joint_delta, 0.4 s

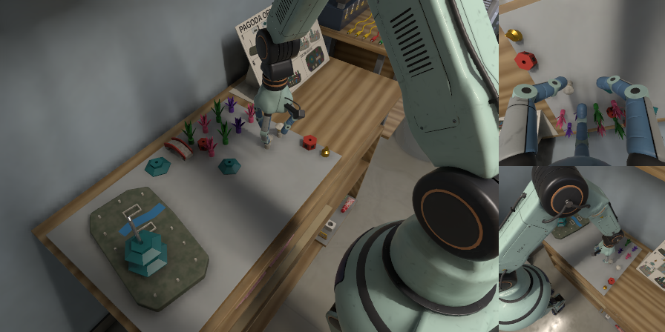R joints 23 37 109 4 30 -73, 436 -190 898, 0 0 -100, 70 72 1, 52, tips 0 -34 147, 29 17 146, -29 17 147. Torso joints 322. Base. Camera 73 374 1516, 40 -52 -75, -79 -61 0

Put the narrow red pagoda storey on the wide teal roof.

R629558458514487505501t500499500i499499500m500500500 B500500500
